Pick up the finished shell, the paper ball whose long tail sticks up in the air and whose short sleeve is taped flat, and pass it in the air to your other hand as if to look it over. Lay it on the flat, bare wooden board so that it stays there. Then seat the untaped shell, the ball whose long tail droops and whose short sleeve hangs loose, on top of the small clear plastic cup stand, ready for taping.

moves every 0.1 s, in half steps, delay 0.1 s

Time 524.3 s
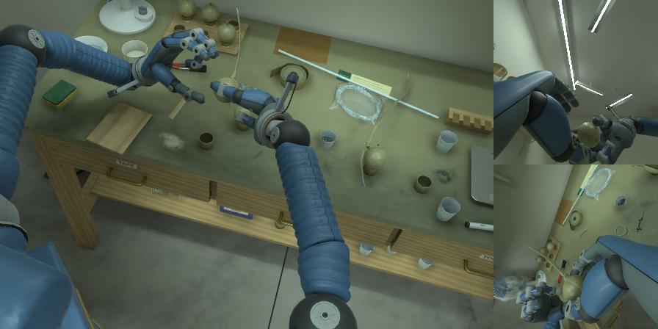C553 R507736487422515561552570549060t527530698i541615700m511615700r481569590e545699317 L489737500579494438482593468103t526490698i542361700m511361700r482435607e384701477

R498494495 L546492455t500496500i500505500m500505500
L558490448t500497500i500505500m500505500
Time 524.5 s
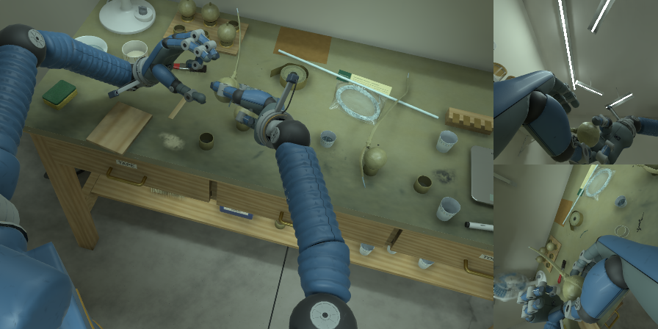C553 R507736487422516561552570549060t527530698i541615700m511615700r481569590e545699317 L490737499579494438482593468097t527487698i542364700m511365700r482435607e385701477

L560490444t500497500i500505500m500505500
L555492449t500497500i500505500m500505500
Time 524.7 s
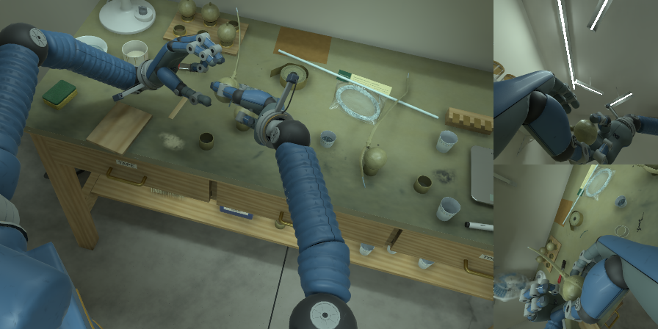C553 R507736486422515561552570549060t527530697i541615700m511615700r481569590e545699316 L494737496579494439482593468093t527485698i542367700m511367700r482435607e386700477

L543494461t500496500i500505500m500505500
L532494471t500496500i500505500m500505500
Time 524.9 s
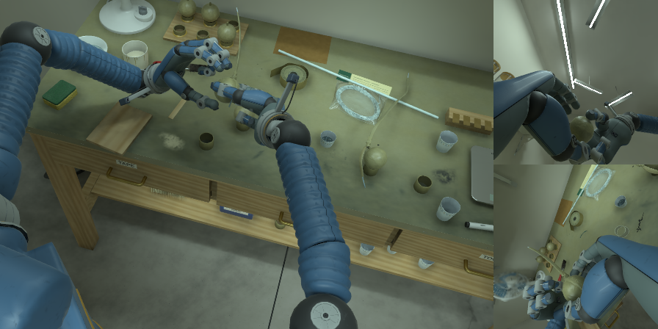C553 R507736486422515561552570549060t527530697i541615700m511615700r481569590e545699316 L499737492579494439482593468087t527484698i542370700m511370700r482435607e388699477

L518494480t500496500i500505500m500505500
Lt500496500i500505500m500505500
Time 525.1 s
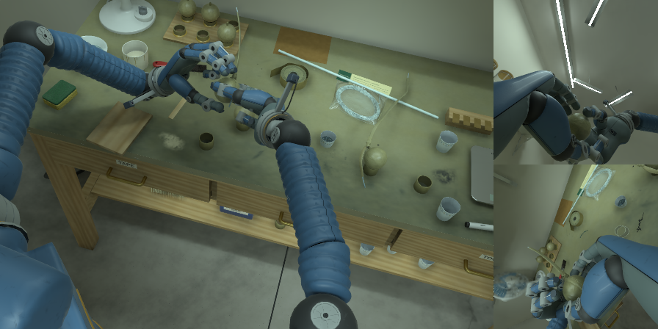C553 R507736486422515561552570549060t527530697i541615700m511615700r481569590e545699317 L502736490579494439482593468082t527481698i542373700m511374700r482435607e390698477

L502494492t500496500i500505500m500505500
Lt500496500i500505500m500505500
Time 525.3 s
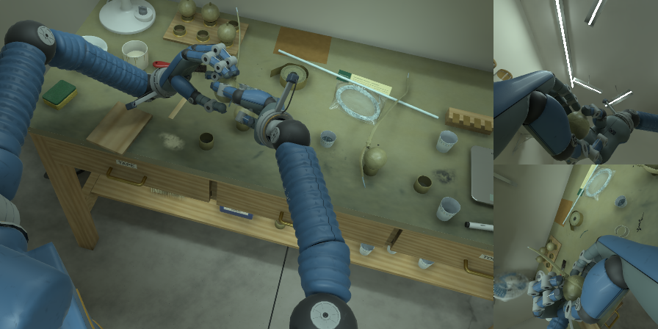C553 R507736487422516561552570549060t527530697i541615700m511615700r481569590e545699317 L503736489579494439482593468077t527479698i541376700m511377700r482435607e391698477

Lt500495500i500505500m500505500
Lt500495500i500505500m500505500
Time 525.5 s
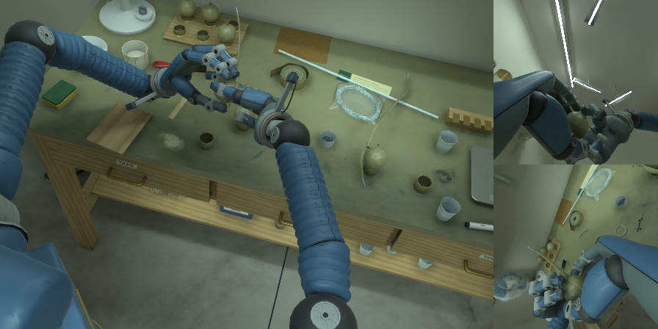C553 R507736486422516561552570549060t527530697i541615700m511615700r481569590e545699317 L503736488579494439482593468071t527477698i541379700m511380700r482435607e391698477

Lt500495500i500505500m500505500
Lt500495500i500505500m500505500
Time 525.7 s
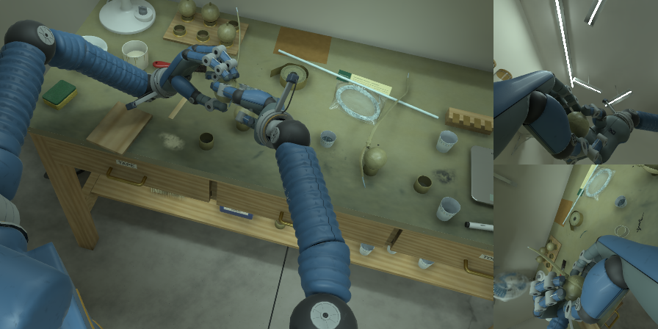C553 R507736486422516561552570549060t527530697i541615700m511615700r481569590e545698317 L503736488579494438482593468065t527473698i541383700m511383700r482435607e391698477

Lt499500500i500505500m500500499
Lt500496499i500501499m500502499r500500499
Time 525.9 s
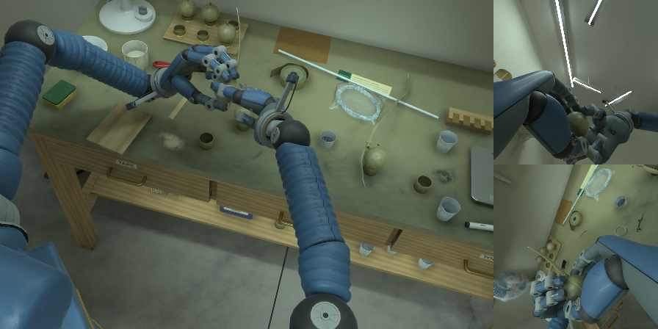C553 R507736486422516561552570549060t526530697i541615700m511616700r481569590e545699317 L504736488579494438482593468062t527473698i542385700m511384700r482435607e391698477

Lt500491499i500502499m500504499r500500496
Lt501487498i500504499m500506499r500500495
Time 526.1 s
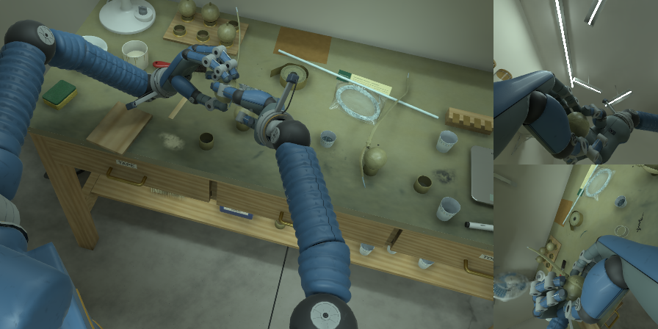C553 R507736486422516561552570549060t526530697i541615700m511616700r481569590e545699317 L504736488579494438482593468062t526473698i542386700m511384699r482435607e391698477

Lr500500495
Li499506499m500506498r500500495
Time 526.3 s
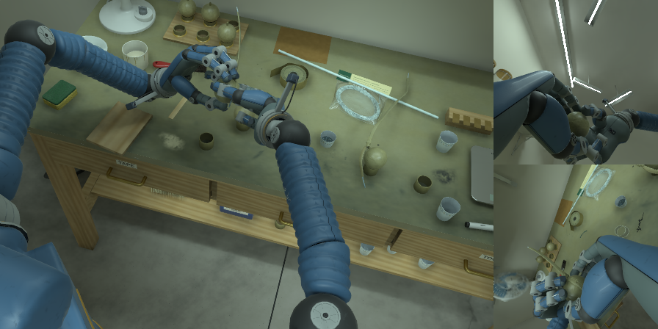C553 R507736486422515561552570549060t526530697i541615700m511616700r481569590e545699317 L504736488579494439482593468061t527471698i542385699m511385700r482435603e391698477

Lr500500495
Lr500499495
